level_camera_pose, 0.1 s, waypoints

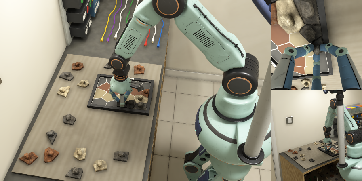R -54 1096 954, -1 100 0, -79 -1 -62, 15, tips 0 -16 146, 14 8 146, -13 7 146. Base. Camera 1145, 1 73 68, 100 -1 0
R486774489499600500421499438015t500500500i500500500m500500500 B500500500

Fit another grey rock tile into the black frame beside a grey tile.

R487774488499600500421499438001t500508496i489494494m509494495
